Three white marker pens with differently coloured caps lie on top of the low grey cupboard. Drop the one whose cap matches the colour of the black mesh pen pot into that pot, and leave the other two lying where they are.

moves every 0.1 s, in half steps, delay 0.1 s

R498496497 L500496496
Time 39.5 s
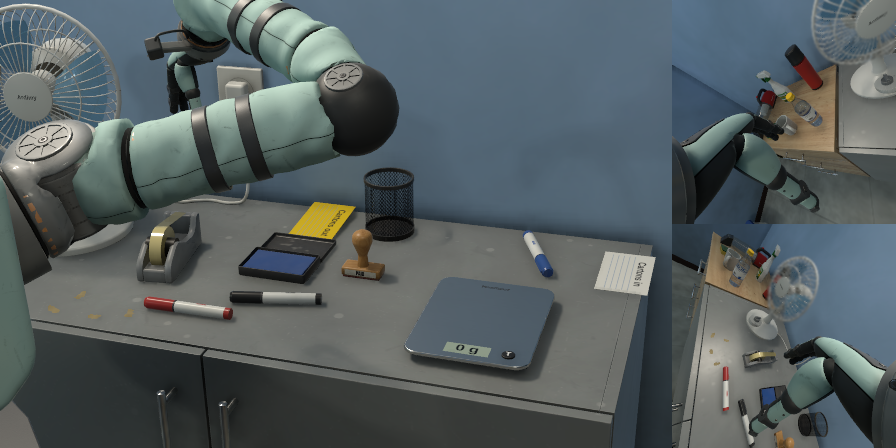C525 R449618592500600500457500590080t513490603i518589604m503590605e501590512 L323618597500600500543500410081t513510603i518411604m503411605e322632533

hold
R499504510501502497500t500506501i500494501m500494500
R497514530500504493500t500511501i500489501m500488500
R497528552501508487500t500511501i500488501m500488500
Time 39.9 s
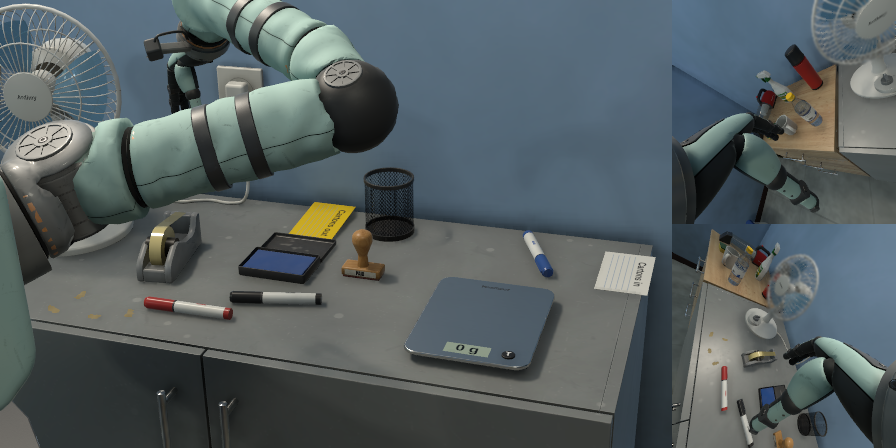C525 R449620595502600500459501591075t513495604i518582606m503584605e501589516 L323617597500600500543500410081t513510603i518411604m503411605e322632533

R499542569503512482500t500512500i500489500m500488500
R505554572502516477500t500511500i500489500m500488500
R514566567504518476500t500512500i500490500m500488500
R523574556507520477500t500512500i500489500m500488500
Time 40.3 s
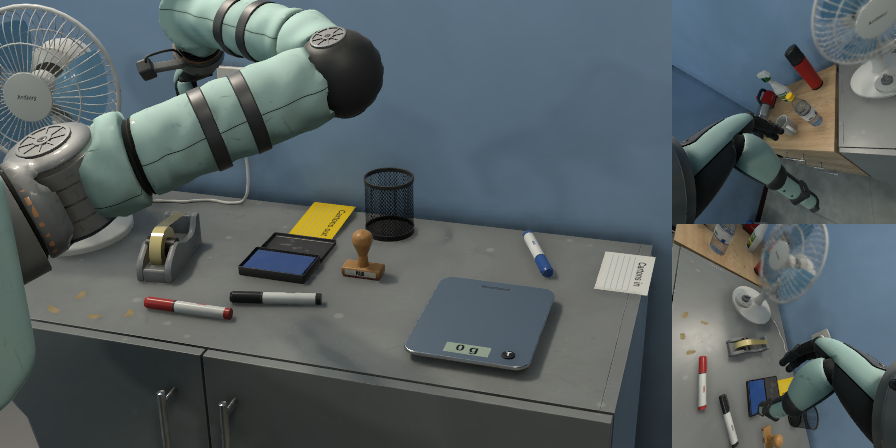C525 R450632611517598499469506595046t513509605i518568606m503568605e497585531 L323618597500600500543500410081t513510603i518411604m503411605e322632533

R535578544507522481500t500504500i500498500m500499500
R542582533509522487500t501514497i500491498m500496498
R544584522508522495500t500502500i500496500m500497500
R550584511508524505500t500505499i500495499m500497499
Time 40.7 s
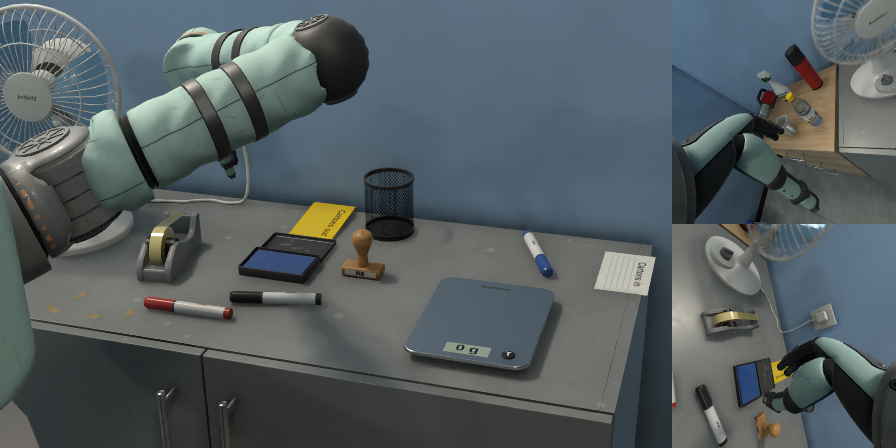C525 R459651619527596500486504599027t513521604i518559605m503562604e494585539 L323618597500600500543500410081t513510603i518411604m503411605e322632533

R555584501506524513500t501515496i500488497m500493499
R556584491506520520500t500501500i500499500m500499500
R555582482505520523500t500495501i500504501
R554578473503518524500m500502501
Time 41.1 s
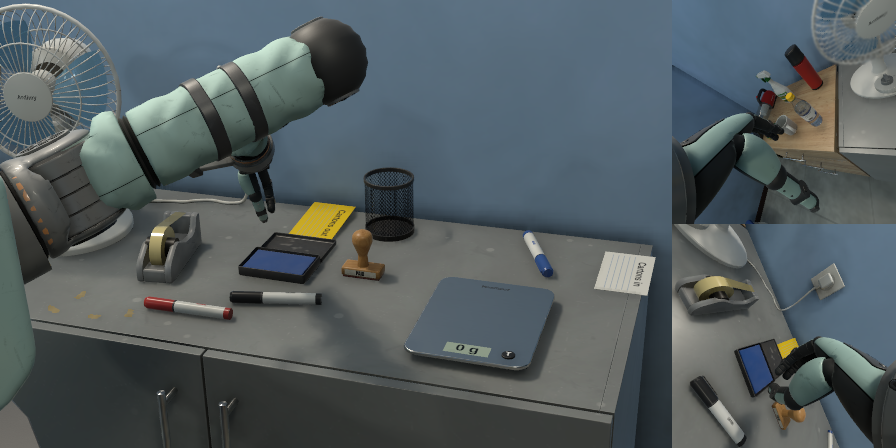C525 R471670618513599500502500600021t513524603i518556605m503559604e494586540 L323618597500600500543500410081t513510603i518411604m503411605e322632533

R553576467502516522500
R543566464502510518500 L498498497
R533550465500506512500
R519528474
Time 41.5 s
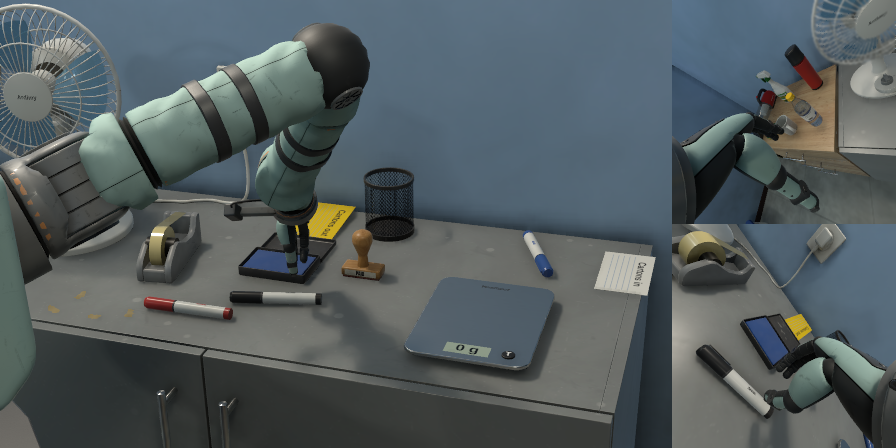C525 R480686611499600500511500599028t513519604i518560605m503560605e494587540 L323618597500600500543500410081t513510603i518411604m503411605e322632533

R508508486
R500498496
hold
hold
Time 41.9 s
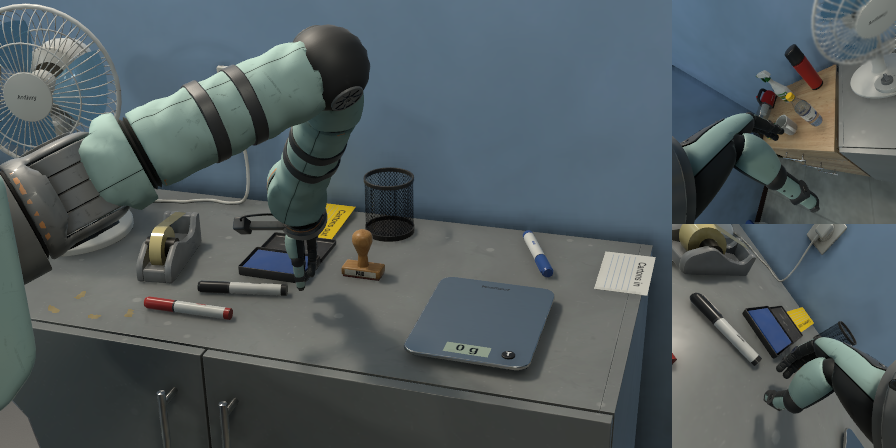C525 R481687610499600500511500599028t513519604i518560605m503560605e495588540 L323618597500600500543500410081t513510603i518411604m503411605e322632533

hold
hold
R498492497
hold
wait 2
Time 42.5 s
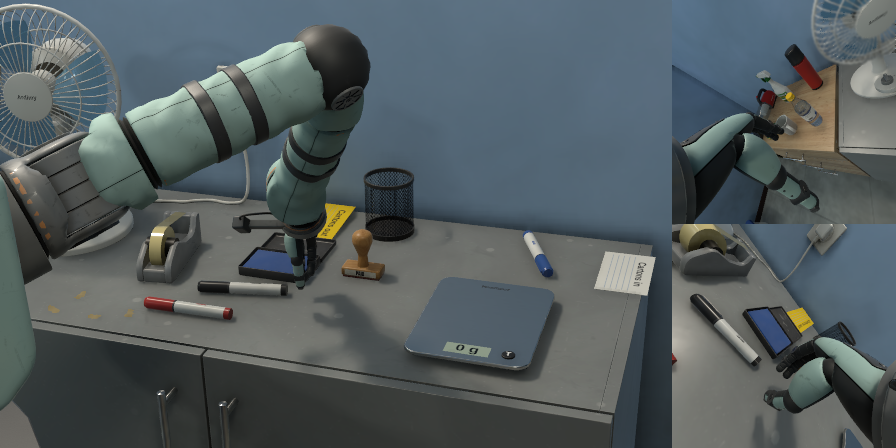C525 R481687610499600500511500599028t513519604i518560605m503560605e495587540 L323618597500600500543500410081t513510603i518411604m503411605e322632533

R484494508
R467492518501502502500
R451496528501504502500
R445502532502506499500
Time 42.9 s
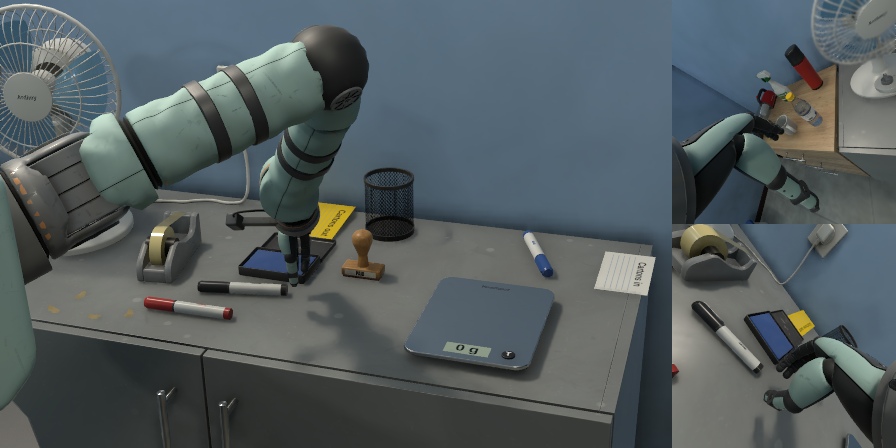C525 R477686613498600500512500599028t513519604i518560605m503560605e493589543 L323618597500600500543500410081t513510603i518411604m503411605e322632533

R457524525502504499500
R477544512
R492540503
R499528498
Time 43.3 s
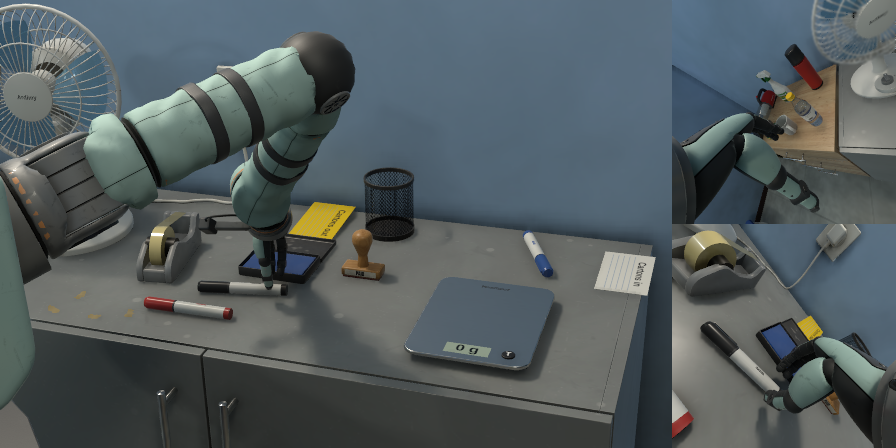C525 R469693618499600500514500599028t513519604i518560605m503560605e490594552 L323618597500600500543500410081t513510603i518411604m503411605e322632533

R500512496
hold
hold
Rt500499501
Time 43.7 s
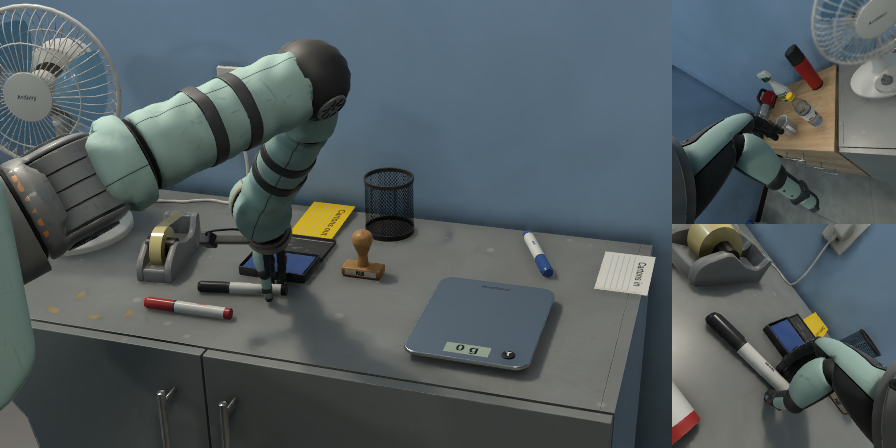C525 R469696618499600501514499599028t513520604i518560605m503560605e489595553 L323618597500600500543500410081t513510603i518411604m503411605e322632533

Rt500498501
Rt500500501i500499501m500499501
R501498497t500504500i500496500m500496500
R501494497i500495500m500495500
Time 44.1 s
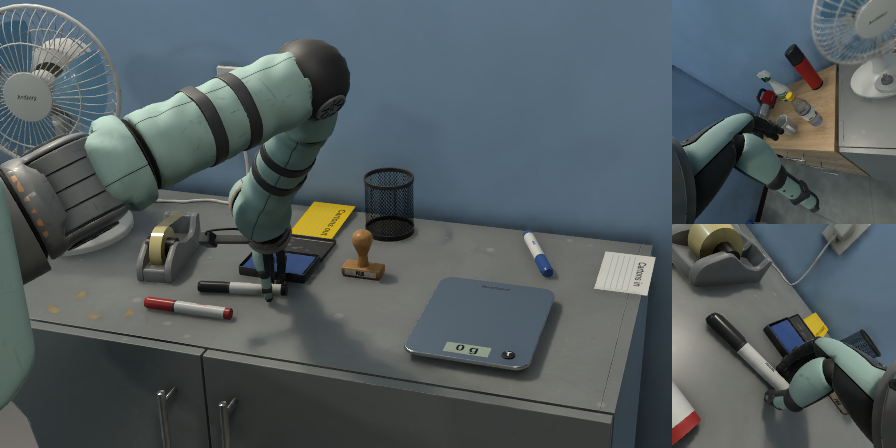C525 R469695618499600501514500599026t512520605i518559606m503559605e489595553 L323618597500600500543500410081t513510603i518411604m503411605e322632533

Rt500505500i500493500m500495500
Rt500505500i500495500m500495500
Rt500504500i500494500m500495500
Rt500505500i500494500m500495500
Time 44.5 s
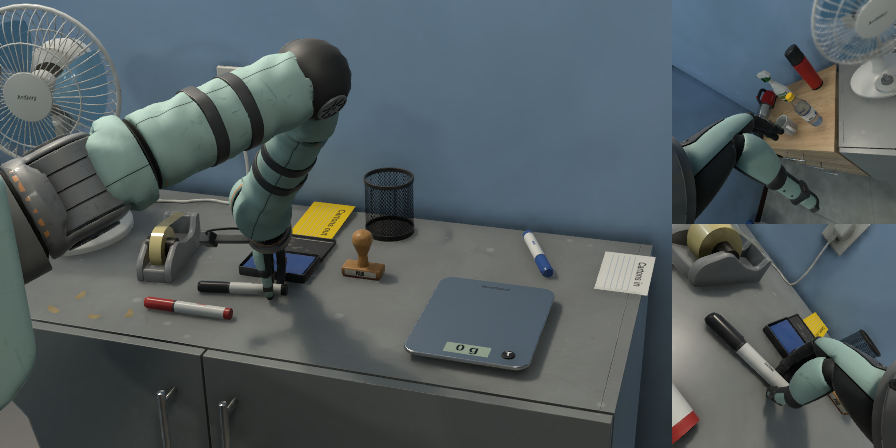C525 R469695618499600501514500599015t513525605i518552606m503553605e490594553 L323618597500600500543500410081t513510603i518411604m503411605e322632533

Rt500501500i500498500m500499500
Rt501506498i500497498m500499499
Rt501511496i500494497m500498498
Rt501514496i499492497m500496498
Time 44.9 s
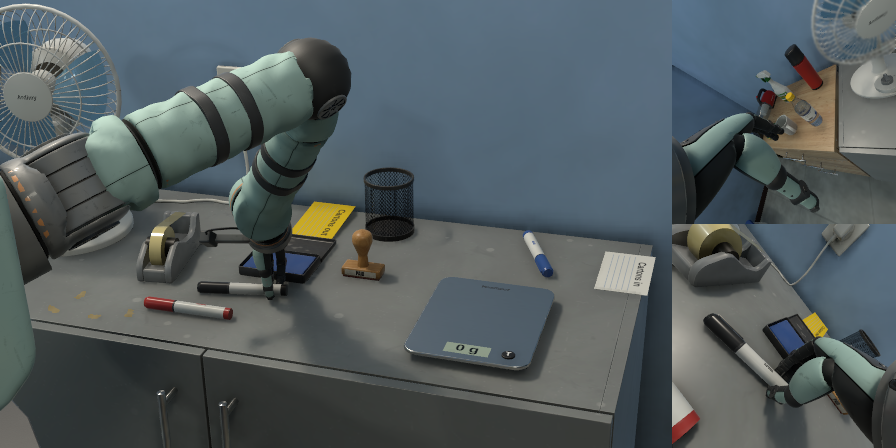C525 R469695618499600501514500599013t513526604i518551605m503552605e490594553 L323618597500600500543500410081t513510603i518411604m503411605e322632533

Rt501512496
hold
R498492497
R499486498i500491497
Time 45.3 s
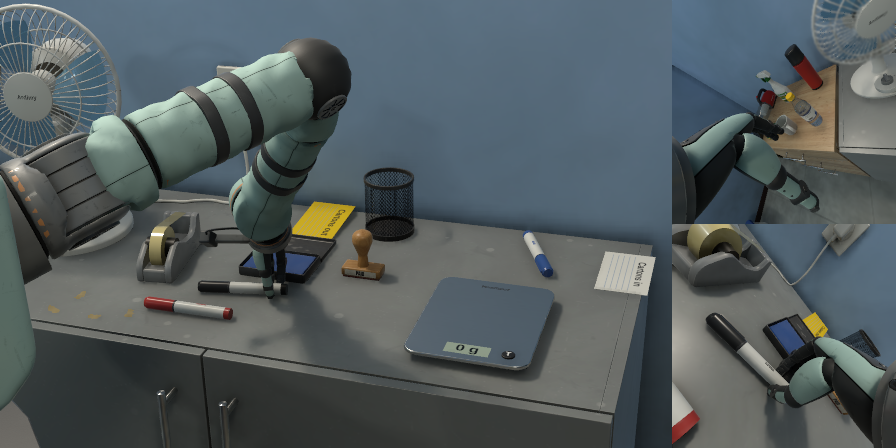C525 R469695618499600501514500599012t513527604i517551605m503552605e490594552 L323618597500600500543500410081t513510603i518411604m503411605e322632533

R502476499
R503462501501500497500
R511438507501500490500
R521418515499498484500
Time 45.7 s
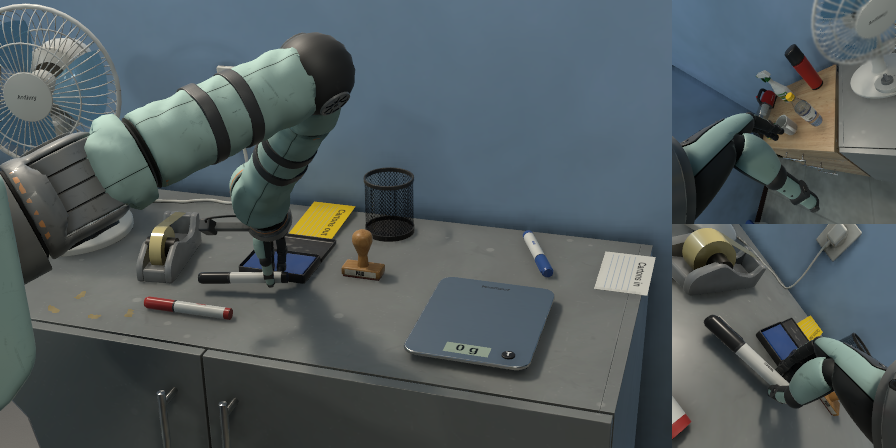C525 R471687619502600501515499599012t513526604i518551605m503551605e491591548 L323618597500600500543500410081t513510603i518411604m503411605e322632533

R530412521502498480500
R540414529501498476500
R547418537501496471500
R550424542503496470500
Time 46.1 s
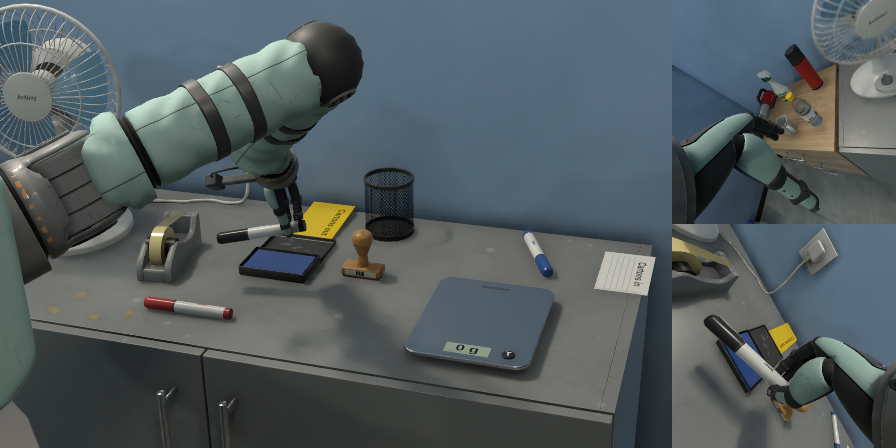C525 R480669626520598502512496599012t513526604i518551605m503551605e493587543 L323618597500600500543500410081t513510603i518411604m503411605e322632533

R552430541505498466500
R552436541504498465500
R549440540504498465500
R546446540506498464500
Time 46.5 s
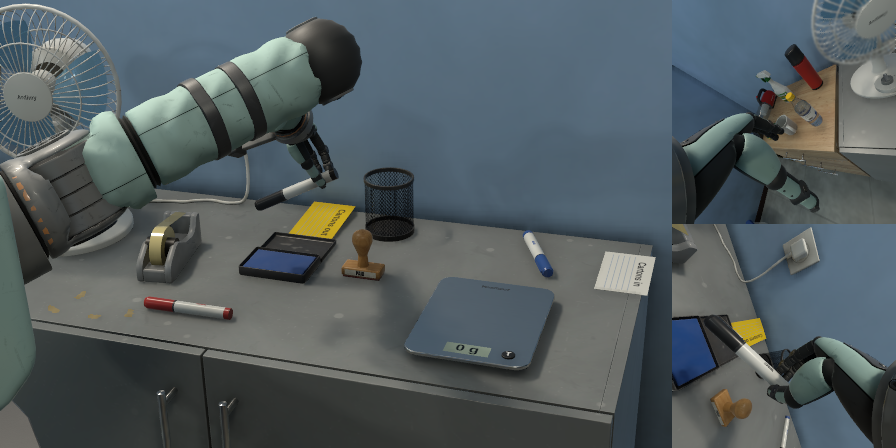C525 R492655635543590504508491599012t513526604i518551605m503551605e492587545 L323618597500600500543500410081t513510603i518411604m503411605e322632533

R544452541506500464500
R543458539506500464500
R543462539507500465500
R544466541508500464500
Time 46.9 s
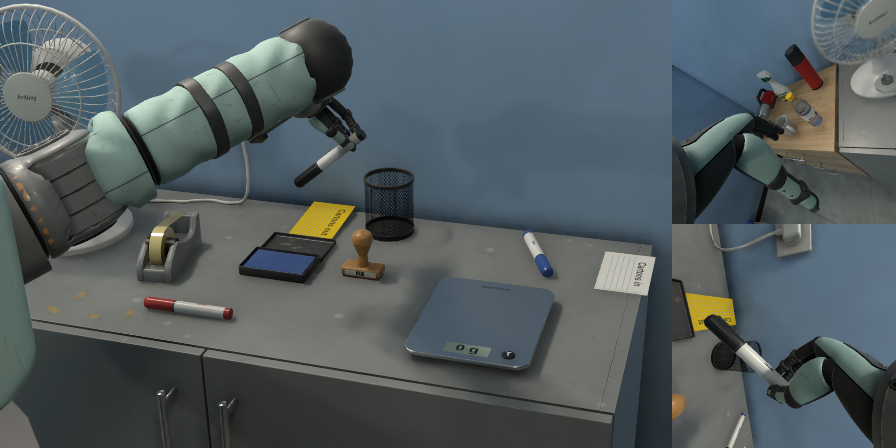C525 R503646645566575507505486599012t513526604i518551605m503551605e489589550 L323618597500600500543500410081t513510603i518411604m503411605e322632533

R547470541508500464500
R550476542507500465500e473514543
R556486545507502465500
R560494550508502467500
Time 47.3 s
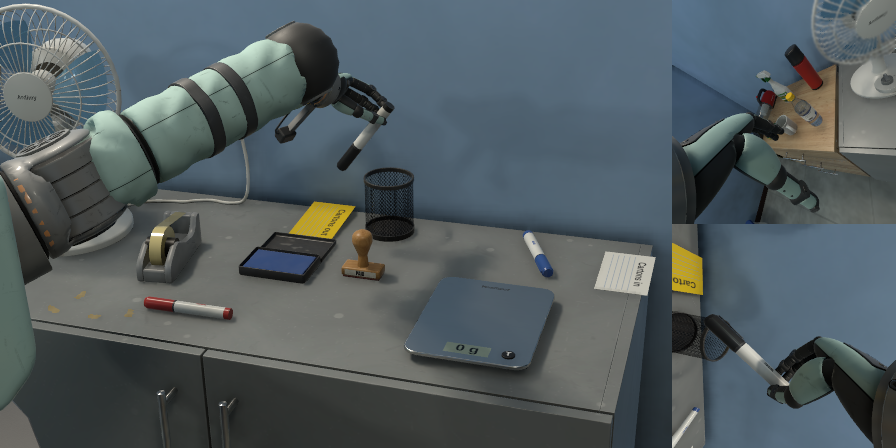C525 R515641655583555509502480598012t513526604i518551605m503551605e484592559 L323618597500600500543500410081t513510603i518411604m503411605e322632533

R555506543506500472500
R545512533504500481500
R525508517503500489500
hold
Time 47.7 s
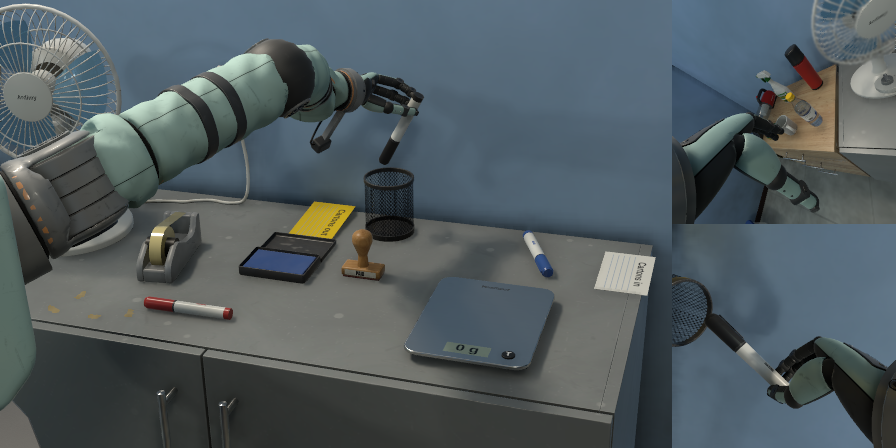C525 R525642663590542510500478597012t513526604i518551605m503551605e478599567 L323618597500600500543500410081t513510603i518411604m503411605e322632533

hold
hold
hold
hold
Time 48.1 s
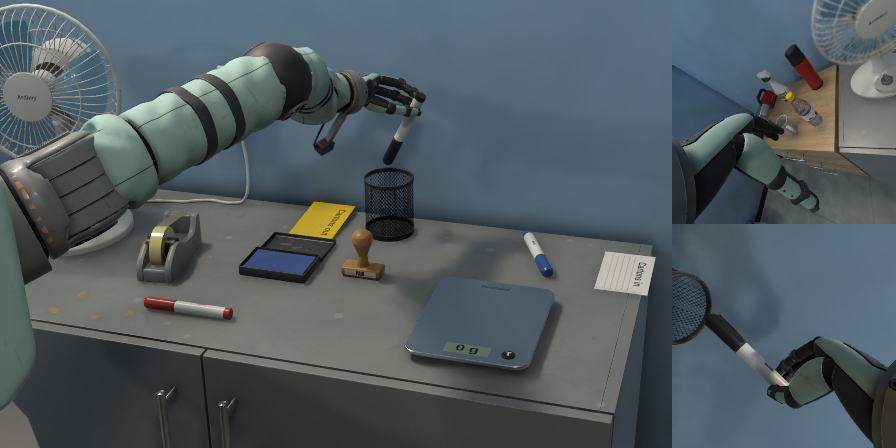C525 R525642663590542510499477597012t513526604i518551605m503551605e478599567 L323618597500600500543500410081t513510603i518411604m503411605e322632533

R498498497
hold
R499496494
hold
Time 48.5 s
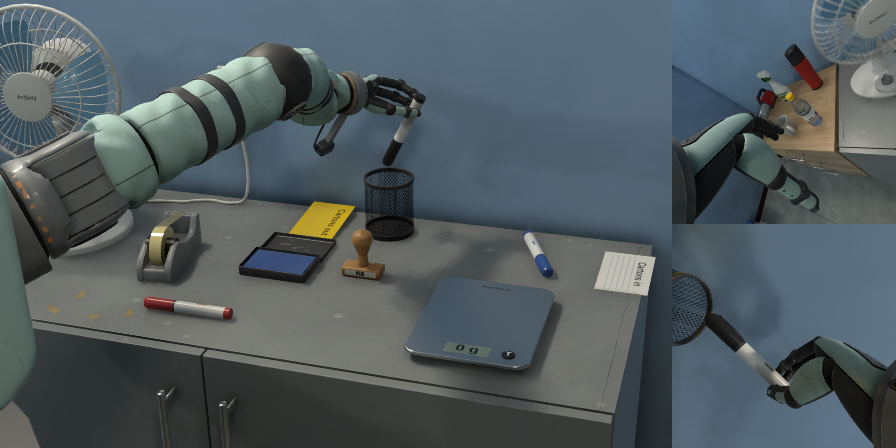C525 R525643663590542510499477597012t513526604i518551605m503551605e478599567 L323618597500600500543500410081t513510603i518411604m503411605e322632533

hold
hold
R494516499502500496500
R488538500501502490500
R480554503501504483500
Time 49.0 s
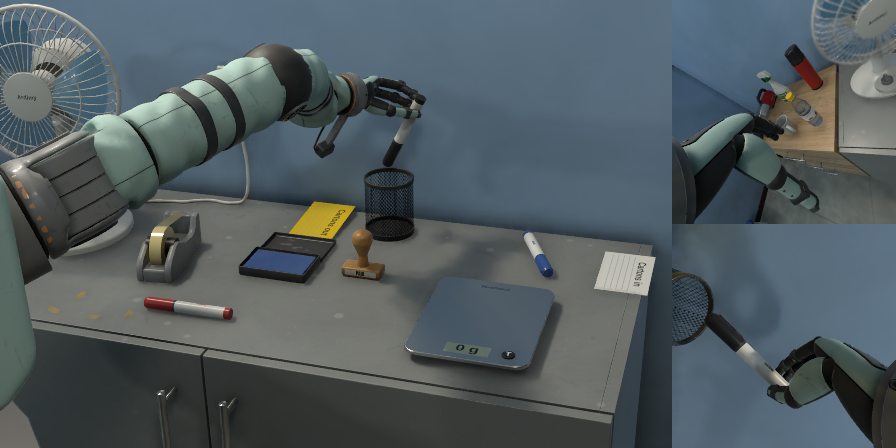C525 R524646663591540510499477597012t513526604i518551605m503551605e477602569 L323618597500600500543500410081t513510603i518411604m503411605e322632533

R473564503501506478500
R472568501502504477500
R472564501502504480500
R479552501501504487500
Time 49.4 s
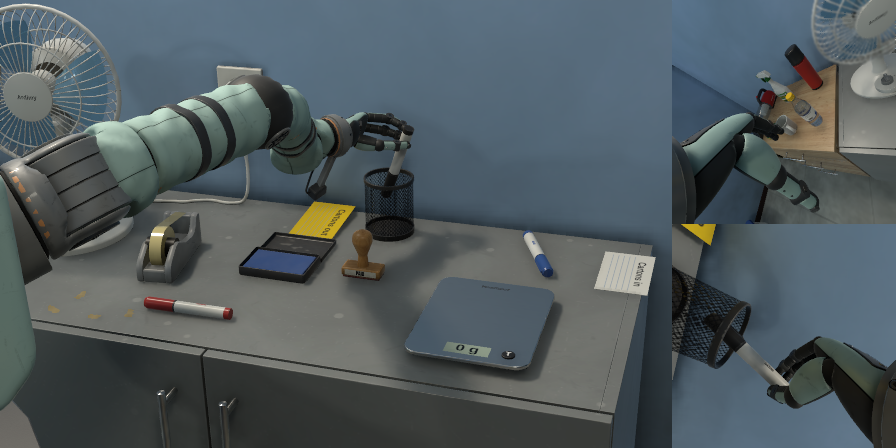C525 R520660664596525507499476597012t513526604i518551605m503551605e468617575 L323618597500600500543500410081t513510603i518411604m503411605e322632533

R487536501
R493516497499500498500
hold
hold
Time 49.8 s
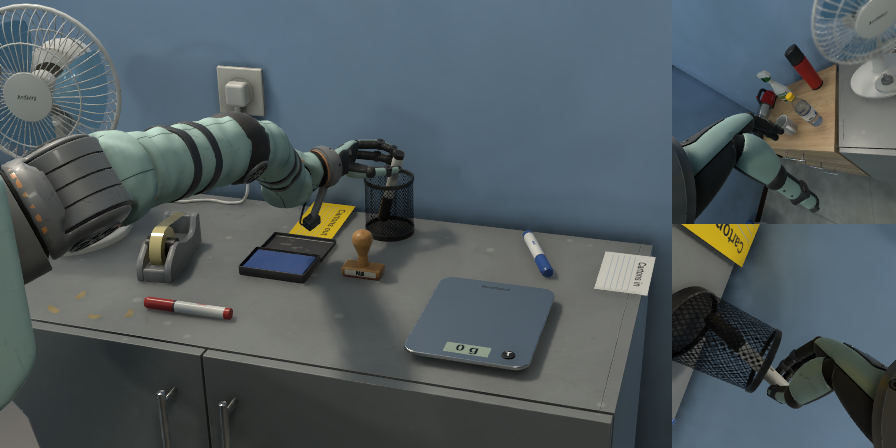C525 R518667665598521506499477597012t513526604i518551605m503551605e464624576 L323618597500600500543500410081t513510603i518411604m503411605e322632533

hold
hold
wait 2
R497492495
hold
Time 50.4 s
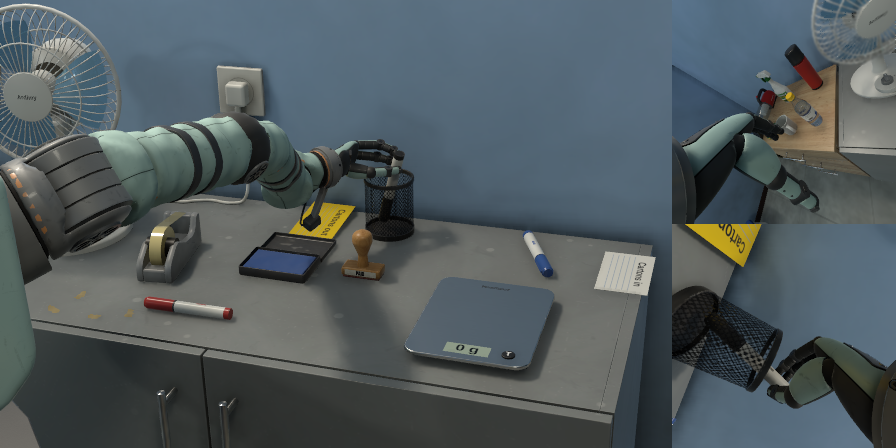C525 R517667665598521506499477597012t513526604i518551605m503551605e464623576 L323618597500600500543500410081t513510603i518411604m503411605e322632533

hold
R500494496
hold
Rt500506499i500496499m500498500
R499496494t501500500i500499500m500499500
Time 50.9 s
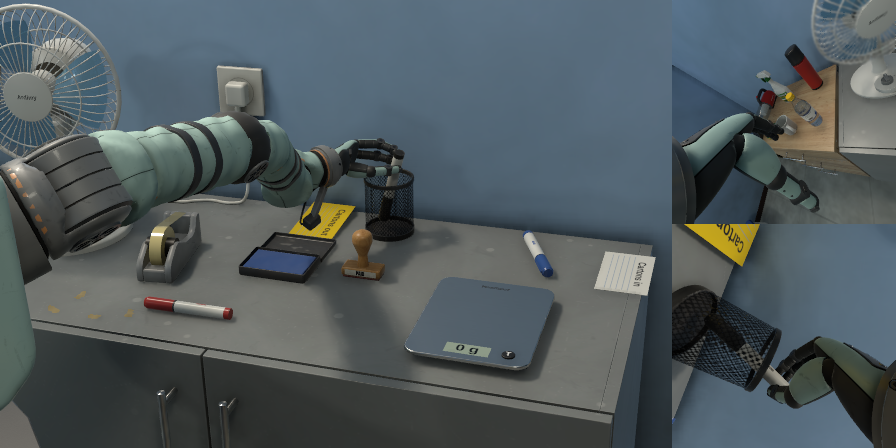C525 R518667665598521506499477597012t513526604i518551605m503552605e464623576 L323618597500600500543500410081t513510603i518411604m503411605e322632533

R499498494t500499500i500501500m500501500
Rt500499500i500502500m500502500
Rt500499500i500502500m500503500
Rt500498500i500503500m500503500
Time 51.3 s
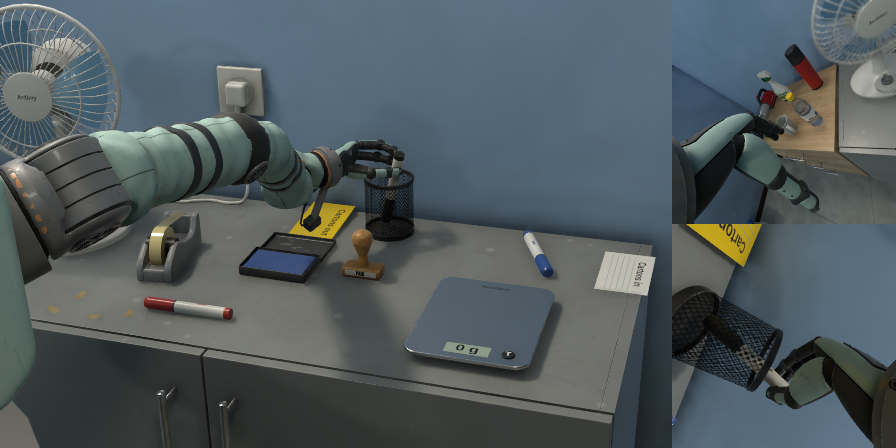C525 R518668665598521506499477597016t513524605i518553606m503553605e464624576 L323618597500600500543500410081t513510603i518411604m503411605e322632533

R494484494t500492500i500509500m500508500
R487466494t500486500i500514500m500513500
R477444493t500483500i500517500m500516500e514450500
R462428493t500486500i500514500m500515500e515438498
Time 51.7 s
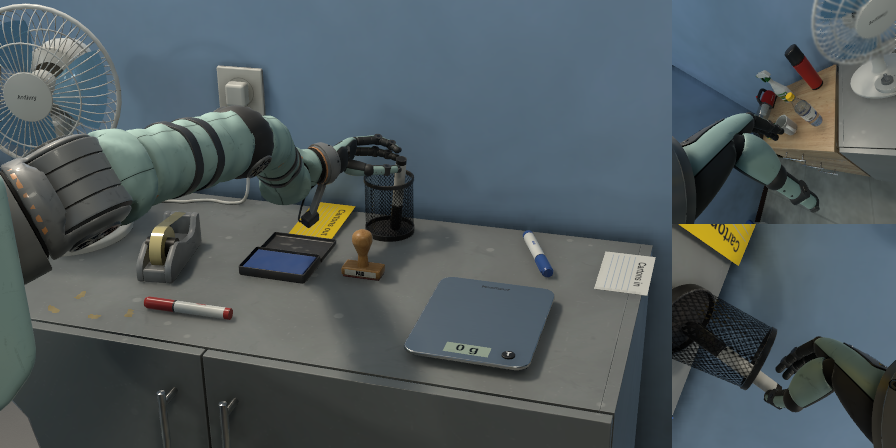C525 R515662665598521506499477597042t513512605i518567606m503566606e467617576 L323618597500600500543500410081t513510603i518411604m503411605e322632533

R453420492e516438492
R445420492
R446428493
R455440495
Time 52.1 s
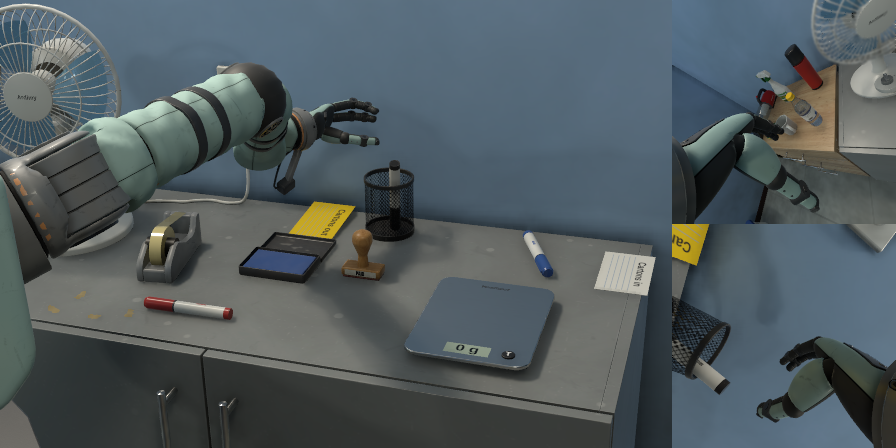C525 R505647664597521506499477597059t513504605i518575606m503576605e471604573 L323618597500600500543500410081t513510603i518411604m503411605e322632533

R469460496
R485480495
hold
hold
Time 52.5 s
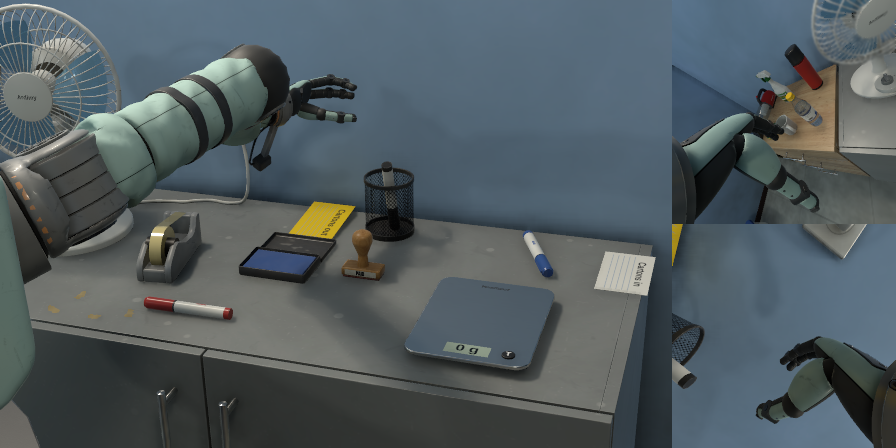C525 R500641664598521506499477597059t513503605i518575606m503576605e471601573 L323618597500600500543500410081t513510603i518411604m503411605e322632533

hold
hold
R498496497
R499498498
hold
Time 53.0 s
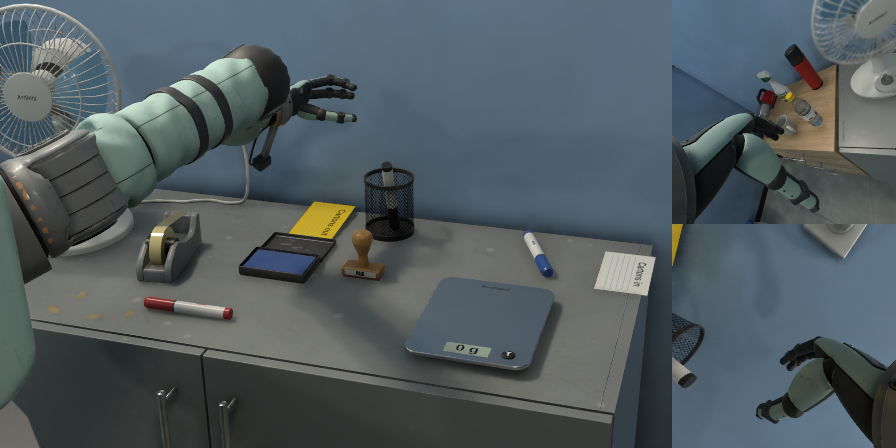C525 R500641664598521506499477597059t513503605i518575606m503576605e471602573 L323618597500600500543500410081t513510603i518411604m503411605e322632533

hold
hold
hold
hold
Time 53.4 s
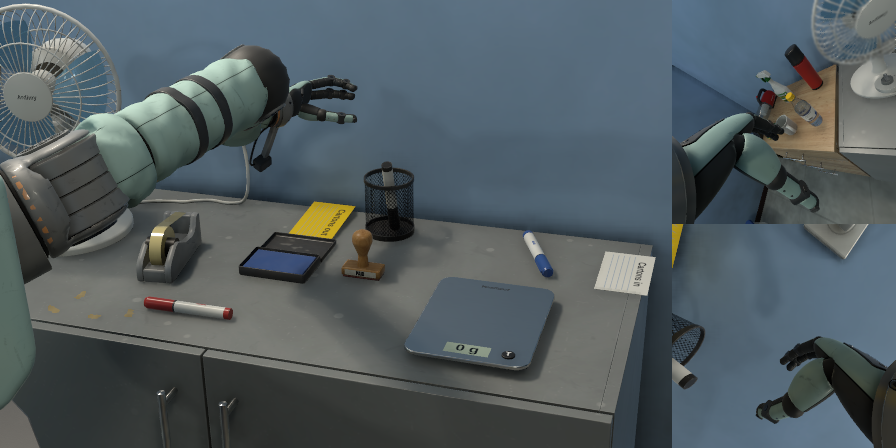C525 R500641664598521506499477597059t513503605i518575606m503576605e471602573 L323618597500600500543500410081t513510603i518411604m503411605e322632533

hold
hold
hold
hold
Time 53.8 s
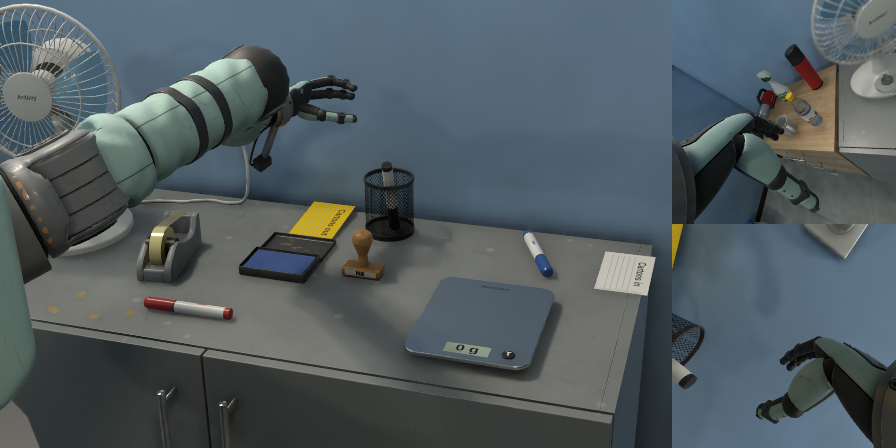C525 R500641664598521506499477597059t513503605i518575606m503576605e471602573 L323618597500600500543500410081t513510603i518411604m503411605e322632533

done
